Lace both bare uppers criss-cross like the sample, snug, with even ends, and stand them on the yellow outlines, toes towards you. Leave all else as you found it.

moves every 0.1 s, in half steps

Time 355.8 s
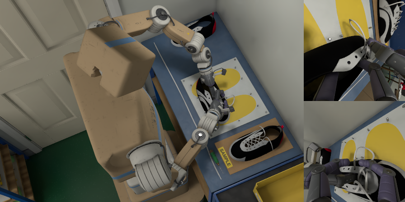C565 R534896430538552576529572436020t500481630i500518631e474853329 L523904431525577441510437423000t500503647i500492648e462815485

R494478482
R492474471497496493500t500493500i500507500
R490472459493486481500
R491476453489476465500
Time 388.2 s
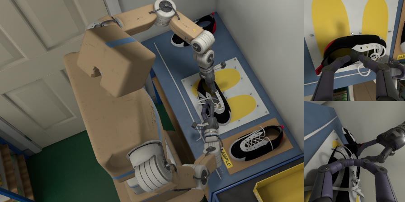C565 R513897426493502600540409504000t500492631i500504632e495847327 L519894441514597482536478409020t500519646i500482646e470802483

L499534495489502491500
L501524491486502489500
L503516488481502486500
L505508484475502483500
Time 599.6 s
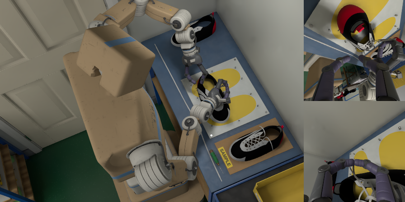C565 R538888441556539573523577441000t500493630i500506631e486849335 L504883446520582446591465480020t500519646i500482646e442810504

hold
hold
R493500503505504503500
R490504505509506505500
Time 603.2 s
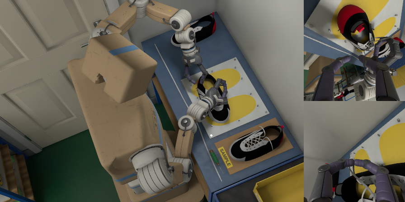C565 R536890442559539571515581443000t500493630i500506631e481861337 L504883446520582446591465480020t500519646i500482646e442816507

R497508493496498500500e489502503
R497504493e491500504
R499502495e491500504
hold
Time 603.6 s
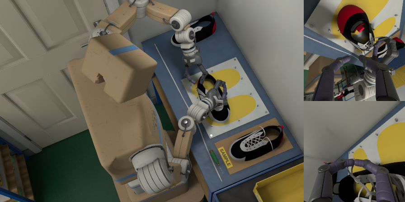C565 R535892441558540571516580442000t500493630i500506631e479861337 L504883446520582446591465480020t500519646i500482646e442816507

hold
R499496497500500500500
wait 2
R501496494498500499500
R505496491496500500500e496500502
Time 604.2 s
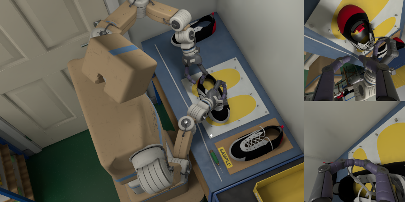C565 R536892441558540571516580442000t500493630i500506631e479861337 L504883446520582446591465480020t500519646i500482646e442816507

R507496488493498500500e495502501
R506498487491496499500e497500501
R505500489491498499500e502500501
hold
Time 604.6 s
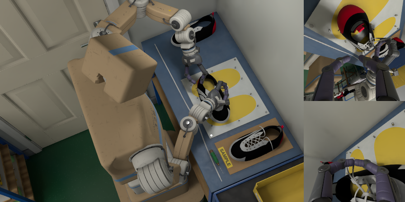C565 R537892439557544569517576437000t500493630i500506631e478862336 L504883446520582446591464480020t500519646i500482646e442816507

R499498497498500499500
hold
hold
R496500495497498498500
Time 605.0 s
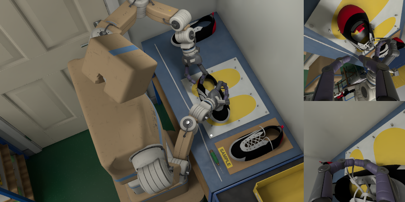C565 R537892439557545569517575437000t500493630i500506631e478862336 L504883446520582446591465480020t500519646i500482646e442816507

R493502493496496495500
R490502494495494492500
R489502495494494491500
R489500495490492489500
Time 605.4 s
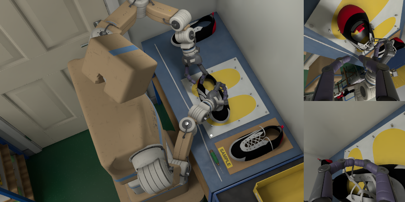C565 R536893438557545569522573435000t500493630i500506631e478862335 L504883446520582446591465480020t500519646i500482646e442816507

R489500495491492488500
R489500498491490488500
R488502500492490490500
R491500499494494494500
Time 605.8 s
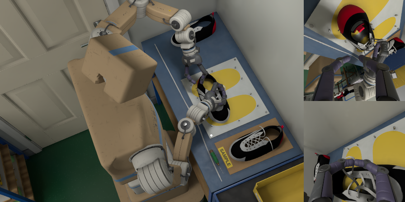C565 R533894438556545570533565431000t500493630i500506631e479862334 L504883446520582446591465480020t500519646i500482646e442816507

R496498500498496496500
R498496499
hold
hold
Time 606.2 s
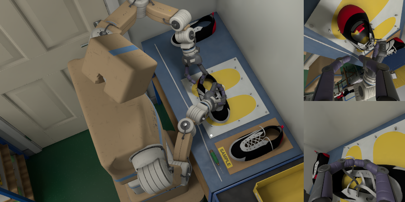C565 R533894439555545570535564431000t500493630i500506631e479862334 L504883446520582446591465480020t500519646i500482646e442816507

R496500500498482499500
R492500502494462499500
R492502502493448500500
R489504503492440505500e566482484
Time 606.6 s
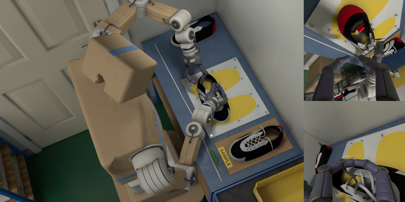C565 R531895440540547579550561438000t500493630i500506631e486862329 L504883446520582446591465480020t500519646i500482646e442816507

R489506503495442509500e558478505
R488504500496450510500e554472519
R491500499498468508500e541478518
R495496497
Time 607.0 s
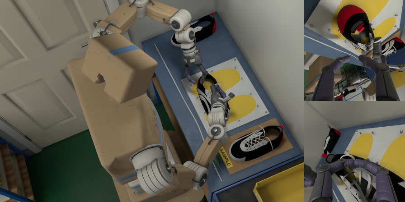C565 R529896441510551586564562455000t500493630i500506631e496857330 L504883446520582446591464480020t500519646i500482646e442816507

R497496498499496502500
hold
hold
hold
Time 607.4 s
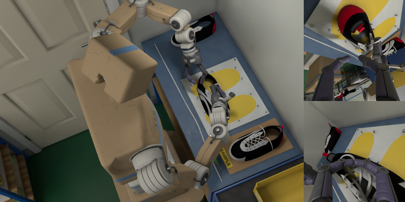C565 R529896441509551585564563456000t500493630i500506631e496857331 L504883446520582446591465480020t500519646i500482646e442816507

hold
R501502498495496504500e508490517
R504506500490492508500e514484530
R504504500490492508500
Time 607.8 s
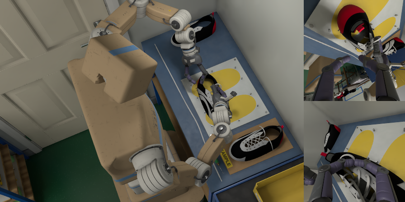C565 R529897441504555583564563456000t500493630i500506631e498856333 L504883446520582446591465480020t500519646i500482646e442816507

R503502499492494505500
R499498497496498502500
R499496497
hold
hold
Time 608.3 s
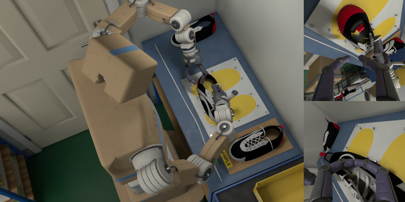C565 R529898441502557582563563455000t500493630i500506631e499854335 L504883446520582446591464480020t500519646i500482646e442816507

hold
R499498497497498512500e509486520
R498498499495496523500
R497496501497496517500e514480530
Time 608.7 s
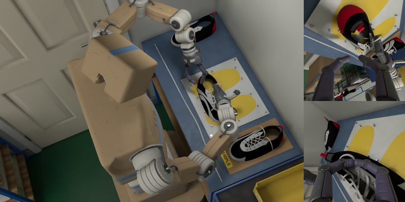C565 R529898442495558581557568455000t500493630i500506631e501852338 L504883446520582446591465480020t500519646i500482646e442816507

R499496497499498506500
R498496496
hold
hold
hold
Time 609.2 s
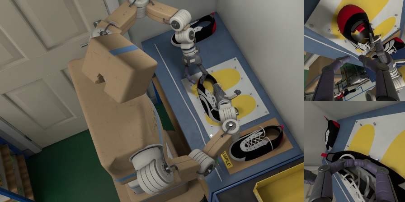C565 R529898441494558581557569455000t500493630i500506631e501852340 L504883446520582446591465480020t500519646i500482646e442816507

L503496495508512491500t500497499i500503499
L509494494518524483500t500494498i500508497
L512492491526536473500t500498499i500503499
L513492489529544468500t500496499i500506498
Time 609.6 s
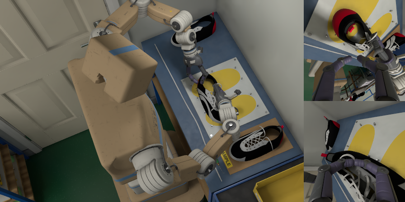C565 R529898442494559581557569455000t500493630i500506631e501851340 L505883445522585452583458463011t500514645i500487645e444815506

L515494491533548466500t500502501i500497502
L519494493538550465500
L522496495539548470500
L523500497541546476500
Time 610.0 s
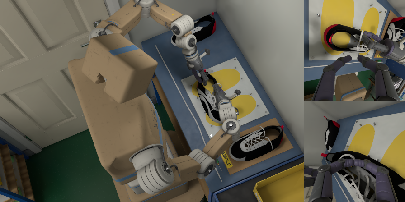C565 R529898442494559581557569455000t500493630i500506631e501851340 L509882445527589463556454431014t500516645i500485646e450812504

L526504500539540486500
L528508503538530495500
L527512505534522506500
L523512505526516511500
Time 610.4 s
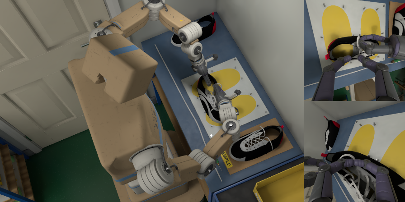C565 R529898442494559581557569455000t500493630i500506631e501851340 L515884446527594480532471410015t500516646i500485647e461809496

L514506504515508509500
hold
hold
hold
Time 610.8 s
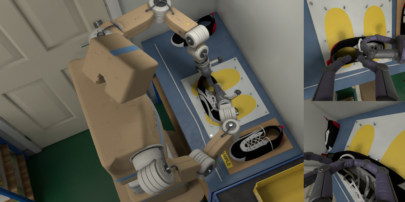C565 R529898441494558581557569455000t500493630i500506631e501852340 L517886447521597487528482406015t500516646i500485647e466807492

L498510496
L499524495499500497500
L500532493499502497500
L500532493499504497500
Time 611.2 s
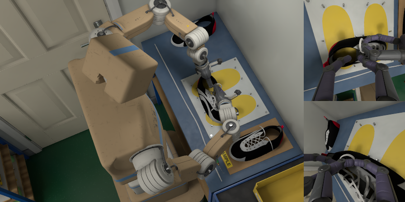C565 R529898441494559581557569455000t500493630i500506631e501852340 L517890446522597487527481406015t500516646i500485647e465810491

L501530491501504498500
L503526488503506499500
L506518487501508498500
L507514485498510496500
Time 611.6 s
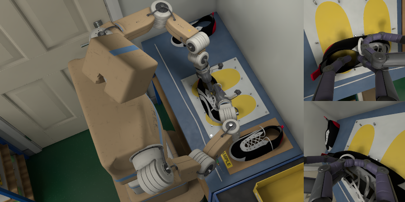C565 R529898441494559581557569455000t500493630i500506631e501852340 L518896444522597487523482404015t500516646i500485647e466813489

L507508485492512490500
L508504484489514487500
L506504487491512488500
L506506487495508492500
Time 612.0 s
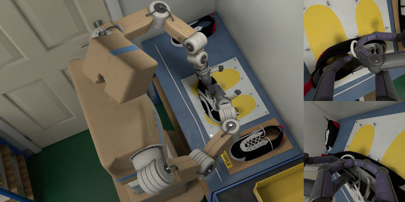C565 R529898442494559581557569455000t500493630i500506631e501852340 L520898441528594479513475404015t500516646i500485647e463816491

L505506491500502496500
L502506492
L501504494503498499500
L500502496t500501501
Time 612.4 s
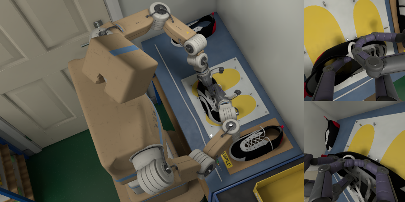C565 R529898441494559581557569455000t500493630i500506631e501852340 L521900440529593479512475404015t500516646i500485647e463817490

hold
hold
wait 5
Lt500494500i500505500
hold
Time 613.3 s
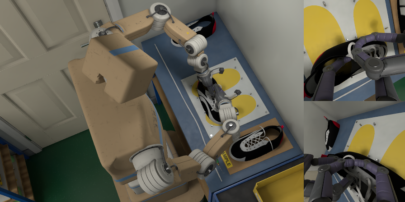C565 R529898441494559581557569455000t500493630i500506631e501852340 L521900440529593480512475404014t500516646i500485647e464817490

Lt500494500i500505500
Lt500494500i500505500
Lt500494500i500505500
Lt500494500i500505500
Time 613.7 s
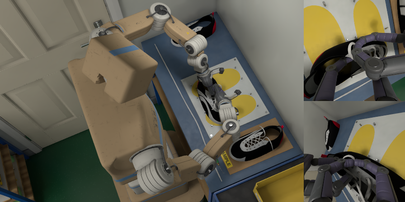C565 R529898441494558581557569455000t500493630i500506631e501852340 L521900440529593480512475404000t500508647i500491647e464817490

Lt500494500i500505500
Lt500494499i500506499
Li500507499
Lt500495497i500507497
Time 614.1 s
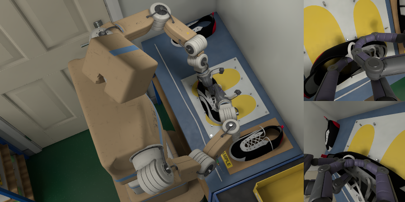C565 R529898441494558581557569455000t500493630i500506631e501852340 L521900440529593480512475404000t500505648i500492648e464817490

Lt500491496i500512495
Li500511495
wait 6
L497498498
hold
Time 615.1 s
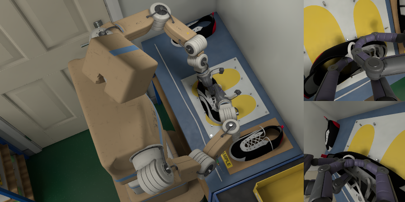C565 R529898441494558581557569455000t500493630i500506631e501852340 L521900440529593480512475404000t500504647i500493648e464817490

L496500500
hold
hold
Lt500491496i500513494
Lt500490495i500514493
Lt500489495i500516493
Lt500488494i500517492
Lt500487494i500518491
L499496497i500519491
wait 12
L497498498
L495500497
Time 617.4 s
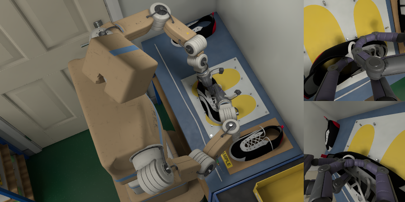C565 R529898441494558581557569455000t500493630i500506631e501852340 L521901440529593480512475404000t500504647i500493648e463817490

hold
hold
hold
L498498499
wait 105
Lt500491495i500515492
Lt500501497i500504496
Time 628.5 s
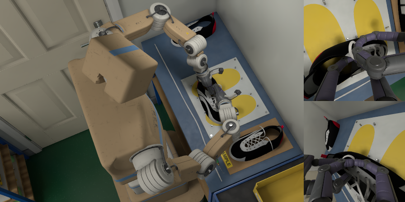C565 R529898441494558581557569455000t500493630i500506631e501852340 L521901440529593480512475404000t500504647i500493648e463817490

Lt500510499i500494498
Lt500512499i500492499
Lt500511500
Lt500508501
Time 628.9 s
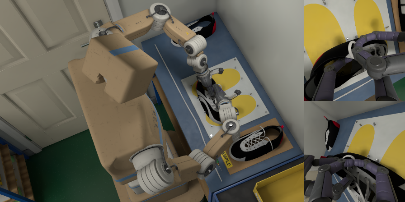C565 R529898441494558581557569455000t500493630i500506631e501852340 L521901440529593480512475404012t500515645i500486646e463817490

Lt500505501
hold
hold
Lt500501500
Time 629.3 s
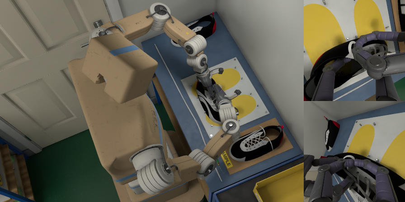C565 R529898441494559581557569455000t500493630i500506631e501852340 L521901440529593480512475404018t500519646i500485646e463817490

L497496498t500500499
L497494498500502500500t500499500
L495488501
L491482506497502501500
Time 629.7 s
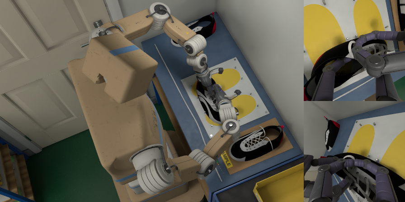C565 R529898441494558581557569455000t500493630i500506631e501852340 L520900440529593479511475404017t500518646i500485646e463817491

L488480512497498505500t500499500
L488480516498490508500t500498500
L486474515482486506500
L485466517461488502500
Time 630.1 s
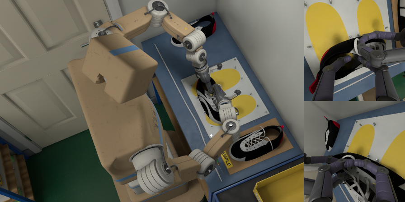C565 R529898441494558581557569455000t500493630i500506631e501852340 L518896443527593476518470406015t500516646i500485646e460815494

L486470515456492499500
L489478510467496496500
L496488502483498497500
hold
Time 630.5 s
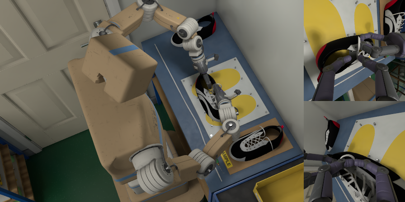C565 R529898442494559581557569455000t500493630i500506631e501852340 L516892445529585456521450416015t500516646i500485646e451816502

hold
hold
hold
L490490501502496497500
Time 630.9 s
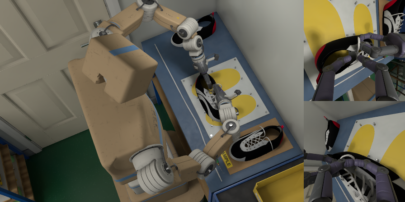C565 R529898442494559581557569455000t500493630i500506631e501851340 L517891445529585456521449416015t500516646i500485646e450816502

R497496498500498500500 L485482502501490494500
R493496500501496498500 L485482502501490494500
R490496501502494497500 L489488498500494496500
R488496500500492496500 L495492497
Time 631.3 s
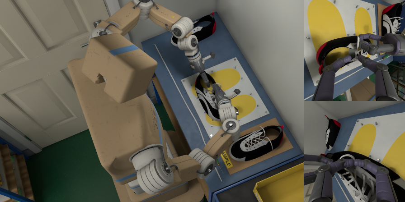C565 R528898442492558581559568456000t500493630i500506631e502851340 L514889446535584458524449417015t500516646i500485646e446816505

R488494500499492497500 L498496496501500498500
hold
hold
hold
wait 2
